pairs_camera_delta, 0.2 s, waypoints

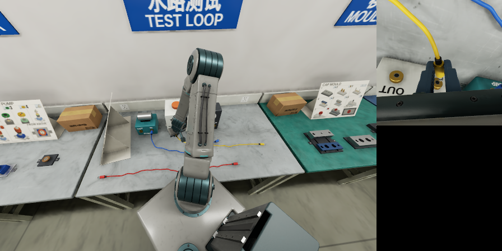R -89 64 895, -17 38 91, -86 39 -33, 14. Base. Head -42 50. Camera 805, 0 -64 -77

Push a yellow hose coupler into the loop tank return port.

position x=-11 y=-4 z=+6 rotation rx=+0.0 ry=+6.1 rz=+7.3 grip=-14 | base forward=+0 left=+0 turn_left=+0.0 | head pan=+0.1 tilt=+0.0
